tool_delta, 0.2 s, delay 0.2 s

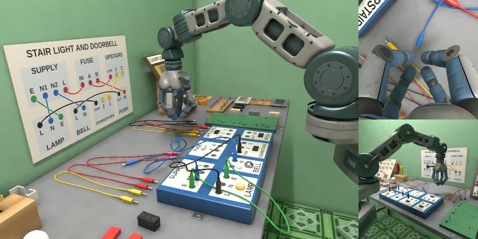R -24 295 898, 1 100 -1, -94 1 33, 21, tips 0 -20 157, 19 0 157, 0 19 157, -20 0 157. Base. Camera 396, -2 33 94, 100 5 0

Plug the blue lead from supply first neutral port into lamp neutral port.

R498502534498500546499t500501501i501500501m500500501r500500501 B500500500
